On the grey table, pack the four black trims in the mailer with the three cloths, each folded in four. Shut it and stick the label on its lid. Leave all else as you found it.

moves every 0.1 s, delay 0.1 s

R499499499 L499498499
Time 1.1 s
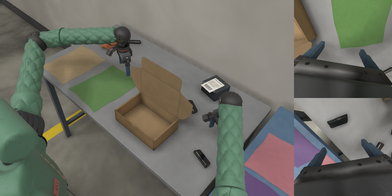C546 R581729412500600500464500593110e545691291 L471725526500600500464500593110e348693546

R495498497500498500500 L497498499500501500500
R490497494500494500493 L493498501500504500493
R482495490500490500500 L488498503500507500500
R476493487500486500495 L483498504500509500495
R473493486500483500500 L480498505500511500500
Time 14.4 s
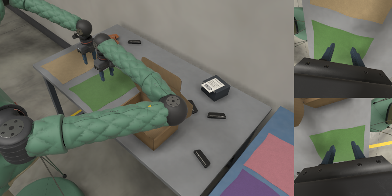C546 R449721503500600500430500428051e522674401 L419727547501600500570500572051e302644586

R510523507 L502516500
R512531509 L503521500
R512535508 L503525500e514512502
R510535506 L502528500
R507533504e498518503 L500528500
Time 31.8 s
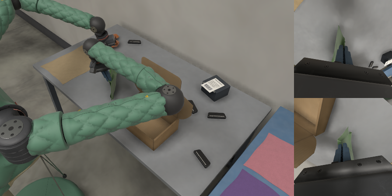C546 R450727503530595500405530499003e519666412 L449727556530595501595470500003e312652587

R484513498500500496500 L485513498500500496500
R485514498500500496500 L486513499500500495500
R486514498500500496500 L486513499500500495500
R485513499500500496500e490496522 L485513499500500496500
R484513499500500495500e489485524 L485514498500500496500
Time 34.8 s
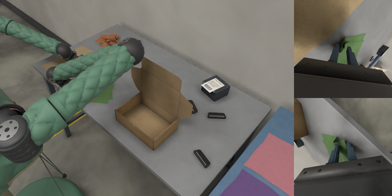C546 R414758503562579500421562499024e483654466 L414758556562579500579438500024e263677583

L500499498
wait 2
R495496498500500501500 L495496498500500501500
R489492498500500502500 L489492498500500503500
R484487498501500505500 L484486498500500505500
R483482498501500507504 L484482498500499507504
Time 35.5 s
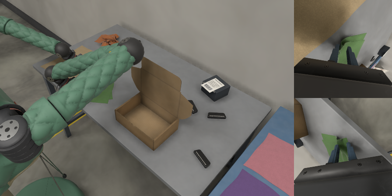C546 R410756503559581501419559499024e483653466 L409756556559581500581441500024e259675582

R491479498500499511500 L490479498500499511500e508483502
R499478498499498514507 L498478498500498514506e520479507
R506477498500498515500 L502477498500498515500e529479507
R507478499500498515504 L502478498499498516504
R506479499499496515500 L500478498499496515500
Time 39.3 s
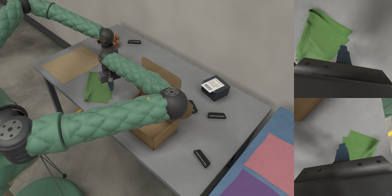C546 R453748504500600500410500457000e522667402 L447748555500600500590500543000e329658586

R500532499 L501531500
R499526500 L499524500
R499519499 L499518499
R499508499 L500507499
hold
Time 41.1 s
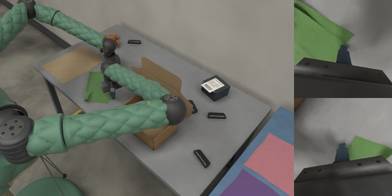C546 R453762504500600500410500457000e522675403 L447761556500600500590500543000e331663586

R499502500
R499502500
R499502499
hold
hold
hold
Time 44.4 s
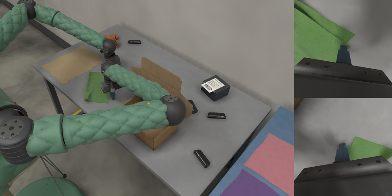C546 R453762504500600501410500457000e522676403 L447762556500600500590500543000e331665586

L497500507
L496500507
L496500506
L496499506
L497500507
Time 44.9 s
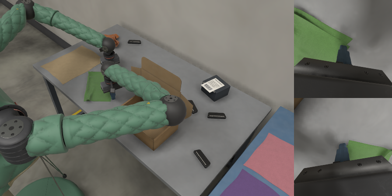C546 R453762504500600501410500457000e522676403 L445762560501600500590500543000e328665587

L497500507
L497499507
L497500506
L497500504
L498499502
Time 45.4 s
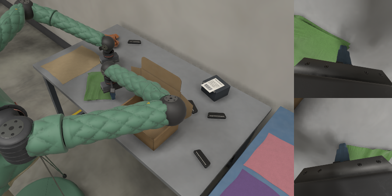C546 R453762504500600500410500457000e522676403 L444762563501600500590500543000e326665587

hold
hold
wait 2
R499494499 L499491500
R499484499500499500510 L499482500501500500510
R500473499500497500507 L499472498500498500507
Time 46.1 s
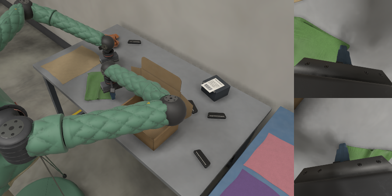C546 R453761504500600500410500457000e522674403 L444760564500600500590500543000e325664587

R500467499500495500513 L496467496500495500513e499488499
R501468503501491501500 L487468493500491500500e491486500
R504474507501487501516 L477474489499487499512e483491501
R506480509501487501500 L471480486498486499500e476495502
R506483510501488501507 L469484485499488500507e476498502
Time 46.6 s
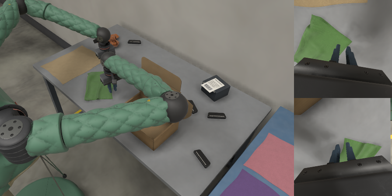C546 R454746506499600501418500443020e522667401 L437745561502600499582499557020e314656588

R506486511501489501500 L469486484499489500500e477497501
R506488511501489501508 L469488482499489499508e475498501
R505488511501488500500 L468488481499488499500e476499500
R505488512501487500506 L469488481499487500507e476499500
R503490511501486501500 L474490482499486500500e483499499
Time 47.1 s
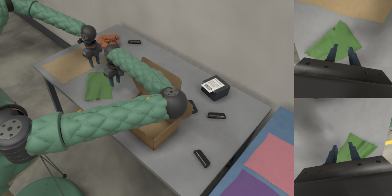C546 R458739513497600502433500426041e521665404 L420738552504600498567499574042e298654588

R501492510501484502503 L481492483499484499500
R499493510501484501500e497502512 L487493484499484499500
R497494511501483501500e496500514 L490494483499484499504
R495494512501483501500 L493494483499483499500
R494495512501484501504 L495495483499483499503
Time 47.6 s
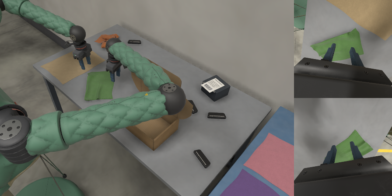C546 R457735520494600502459499409044e520664409 L411735543506600498542499591046e292653587

R492494513501484502500 L498495483500484499500
R490496513500484502503 L501496482500484499500e511496501
R489497514500483501500 L504496481499483499500e514496501
R488497514501484501500 L506496483499484498503e516498500
R488498511501487501500 L507498486500487499500
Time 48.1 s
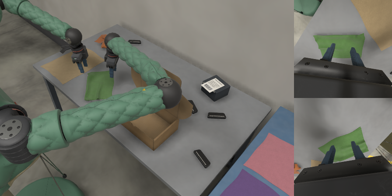C546 R452733528491600500489499401051e517665418 L411733534509600499511500599052e296650587

R491498508501491501500 L506498489500491499500
R496498503501495500500 L503498494500496499500
L501498497500499500500
R500498498500500500500
R500499498 L500499498
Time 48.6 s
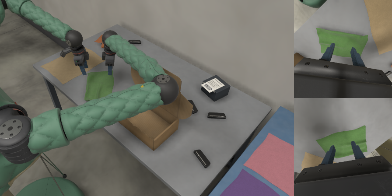C546 R449733531490599500501500400051e516666421 L413733531510599500499500600052e299650587

hold
hold
hold
L500499498
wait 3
R498504501500499499500 L501505498500498500500
R497511504501497498497 L502512498500496500497
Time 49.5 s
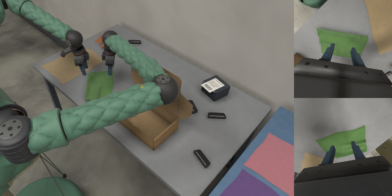C546 R449733531490599500501500400051e515666422 L413733531510599500499500600052e299650587

R495520506501494496500 L502520498500494500500
R495526507501493495500e492510519 L503526498500493501500
R496529506501493494500e492509518 L502529498500493501500
R497528503501494495500 L501529498500494500500e512514502
R498529500500497497500 L500529498500496500500
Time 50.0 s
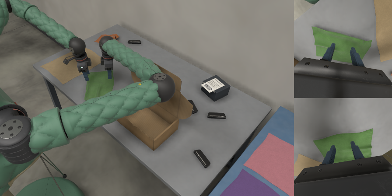C546 R447747535498600500513500401048e512670429 L414747530509600501487500599049e305657588

R500527499 L501527498
R500524498500499500497 L500524498500500500497
R500515498501499500497 L500515499
R500507499501500500500 L500507499
hold
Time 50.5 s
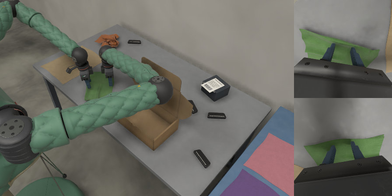C546 R447760535500600500515500401045e512676430 L415760530509600501485500599046e307663589

hold
hold
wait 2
R499499498
R499501498 L500500499
R500502499 L500502498
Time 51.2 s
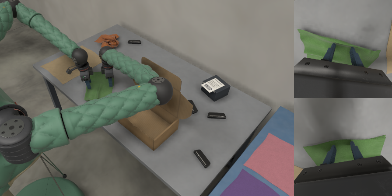C546 R446760535500600500515500401045e512677430 L415760530509600501485500599046e307663589

R500502499 L500502498
R500502499 L500502499
R500502498 L500502499
R500502498
R500502499 L500501499
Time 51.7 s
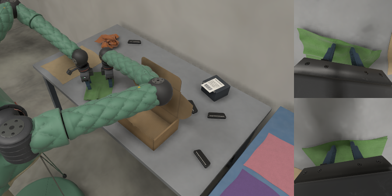C546 R446762535500600500515500401045e512678430 L415762530509600501485500599046e308664589

R500502499
hold
L500501500
L500502500
hold
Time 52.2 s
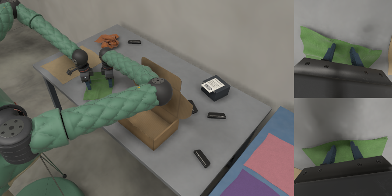C546 R446762535500600500515500401045e512678430 L415762530509600501485500599045e308664589

hold
R500502499500500500493 L500501499501500500492
hold
L500501499500500500500
L500502499
R500501498500500500492 L500502499500500500493
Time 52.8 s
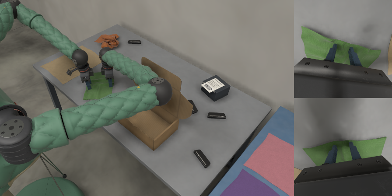C546 R446762535500600500515500401038e512678431 L415762530509600501485500599038e308664589

L500501499
hold
R500502498
R500502498500500500493 L500502499500500500493
hold
L500501499
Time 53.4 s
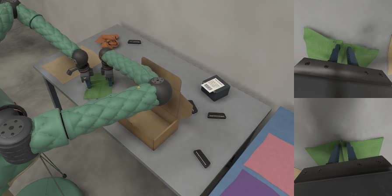C546 R446762535500600500515500401024e512678431 L415762530509600501485500599024e308665589

hold
R500501499500500500493 L500502499500500500492
hold
R501502499
L500501499
R500502498500501500493 L500501499500500500493
L500502499
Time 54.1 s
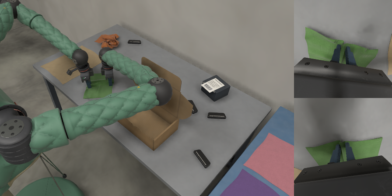C546 R446762535500600500515500401011e512678431 L415762530508600501485500599011e308665589

hold
hold
R501501499500500500494 L500501499500500500494
R501502499500500500494 L500501499500500500494
L499502499
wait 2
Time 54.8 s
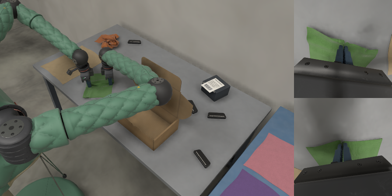C546 R446762535500600500514500401005e512678431 L415762530509600501485500599004e308665589

R501502498500500500490
hold
hold
hold
hold
hold
hold
hold
hold
hold
L499501499
hold
L500502499
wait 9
L499501499
hold
L500502499
hold
hold
hold
hold
hold
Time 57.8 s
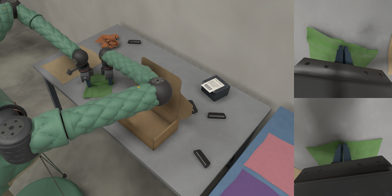C546 R446762535500600500514500401005e512678431 L415762530508600501485500599004e308665589

hold
L499501499
hold
L500502499
hold
hold
hold
hold
L499501499
hold
L500502499
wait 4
L499501499
hold
hold
hold
R501496498 L500496499
R501489498500500501500 L500489499
R500479499500499502500 L499480498500499501500
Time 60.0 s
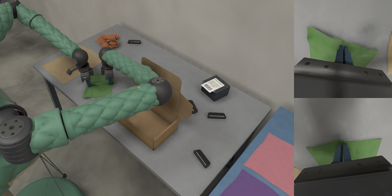C546 R447760535499600500514500401005e512677430 L415760530508600501485500599003e307664589

R500473499 L499473498500499502500
R500470498500500502500 L499470498500500503500e504485498
R500471498 L499471498e502484498
R500471498500501501500 L500472498500501501500
R501471498500502501500e500487499 L500472498500502501500
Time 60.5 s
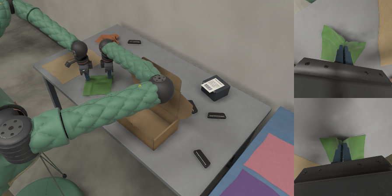C546 R446745535496600499515500401005e513671428 L415745530506600501485500599003e306656588

R501471496500503501500 L500472497500504501500
R501472493500504500500 L499472497501504500500
R501473491500505500500 L500472496500504500500
R501473490501505500500 L500473496500504500500
R502474488500505501500 L501474496500506500500e503489497
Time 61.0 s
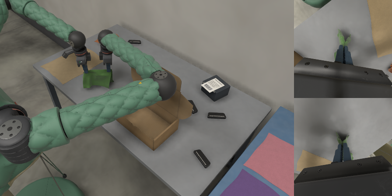C546 R447730531495600500507500400005e514663424 L415730529506600501493500600003e303649587

R503474487500507501500 L502475495500508500500
R504475486500509500500e503487489 L503475494500509500500
R504477484500510500500e503488488 L504477493500509500500
R505478482500510500500 L506478492500510501500
R506479480500510500500 L507480491500510501500
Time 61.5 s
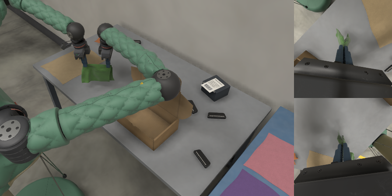C546 R449718524494600501491500400005e517656415 L417718526506600500510500600003e305643586

R507480479500510500500 L508481490501509500500
R506482479500509500500 L508482490501509500500
R505487483500507500500 L506486492500507500500
R504491487500505500500 L504490494500505500500
R502494493 L502495497
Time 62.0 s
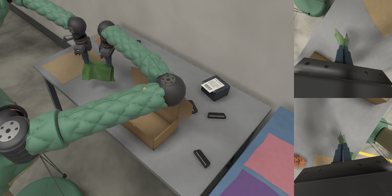C546 R451710515495600502477501403004e519652407 L421710522506600499523499597003e309640585

R501497497
hold
R500499499500501500500
hold
hold
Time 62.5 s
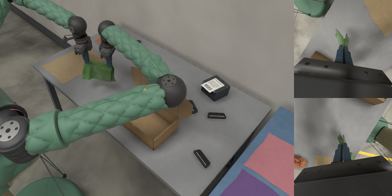C546 R452710514494600502475500403004e519652405 L421710522506600499525499597003e310639585

hold
hold
hold
hold
hold
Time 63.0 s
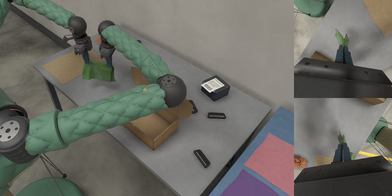C546 R452710514494600502475500403004e519652405 L421710522506600499525499597003e310639585

hold
hold
hold
hold
hold
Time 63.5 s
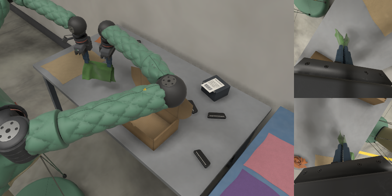C546 R452710514494600502475500403004e519652405 L421710522506600499525499597003e310639585

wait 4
R503498494500502499500 L503498495500502500500e509498499
R507497487501503499500 L508497491501504500500
R512496479502505499500e505499478 L514496486502505499500
R515496474503507499500 L518496482503506499500
R516495473503507498500 L520495481503508499500
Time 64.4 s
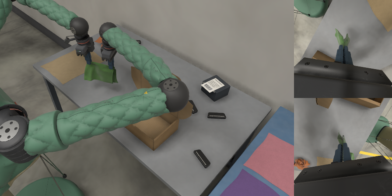C546 R457709506496600505468503405004e522651394 L427709517507600501532497595003e318636583

R516496474503507498500 L520496482503508499500
R516496475503508499500 L520497483503507499500
R517496475503508499500 L520496483503507499500e531496493
R517497476502508498500 L520496483503507498500e530496492
R518497476502508498500 L520497482503508498500e531497491
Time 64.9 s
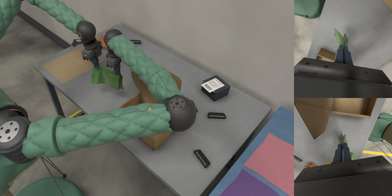C546 R466707494500599510457509410004e524652379 L437707509509599505543491590003e331634580

R518497477503507498500 L520498482503508499500
R518497478503507498500e500504470 L521498483503507499500
R520498478503506498500e499504469 L521498483503506498500
R520498479503505498500 L521499483503505497500
R520498479503504497500 L521499482503504497500
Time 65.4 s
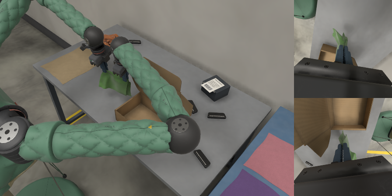C546 R478707480505599516445516418004e524654355 L451707498513599510555484582003e350631573

R520499479503504497500 L521499482503503497500
R520499479503504497500 L521499483503503497500e529499486
R521498479503504497500 L522499482504504497500e529498485
R521498480503503497500 L522498482503504497500e528500485
R520499480503503497500 L522499483503503497500
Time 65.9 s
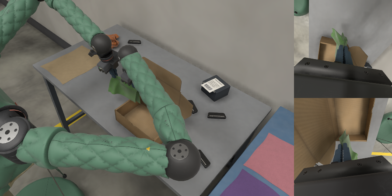C546 R489707470511597521441523423004e522657341 L463707489518597515559477577003e362629567

R520499480503504497500 L522499483503503497500
R521499480503504497500e492506471 L523499483503503497500
R522498480503504497500 L524499483504504497500
R521498480504504497500 L525499484504504497500
R521499481504504496500 L525500485504504496500e526501481
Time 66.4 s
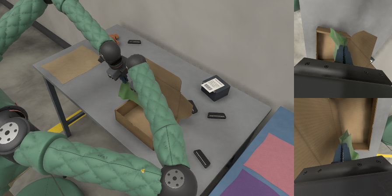C546 R503707458518595527437532429004e516662320 L478707478525595520563469571003e379628556

R522500482504505496500 L525501486504504496500e525501481
R522503485506504495500 L525503489506503495500e525503481
R522508489507502493500 L524508493507502493500e524505482
R521513495507501493500 L523513497507501493500e522507483
R520517500507500493500 L520518500506500493500e520509485
